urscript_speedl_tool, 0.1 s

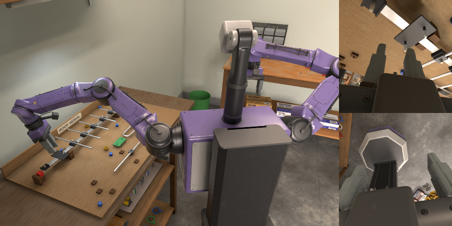R 356 558 1099, 0 100 0, 99 0 11, 94. L -516 727 910, 30 95 3, -11 0 99, 30. Base. Camera 859, 0 52 85, 100 1 0

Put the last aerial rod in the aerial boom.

speedl(in_tool([0.001, 0.006, 0.004, 0.00, 0.00, 0.00]), a=5) # right
rq_move(0) # right
speedl(in_tool([-0.003, 0.009, 0.000, 0.00, 0.00, 0.00]), a=5) # left
rq_move(173) # left
set_base([0.005, 0.000, -0.01])
